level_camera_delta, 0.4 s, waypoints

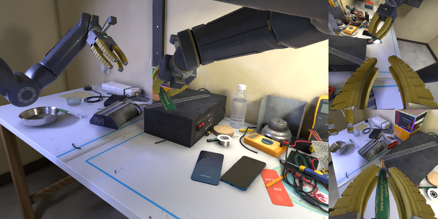R 0 199 709, -31 61 73, 95 20 23, 23. L -158 143 800, 56 52 -65, -57 -33 -76, 28. Camera 409, 1 36 93, 100 -2 0

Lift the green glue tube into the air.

R423475514543465486493 L512513487511513474498
